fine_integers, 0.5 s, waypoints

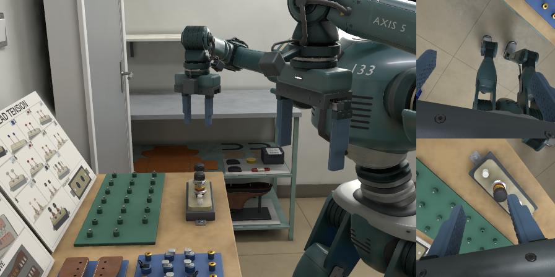R 285 -337 205, 0 0 -100, -59 80 0, 50. L 359 211 301, 0 0 -100, 0 -100 0, 110. Base. Camera 772 729 518, -42 -86 -30, -90 44 -1
28496,-33736,20481,-9806,29821,52,4984,35883,21111,30051,31408,21,-26,11000,0,0,0

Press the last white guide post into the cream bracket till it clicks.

done
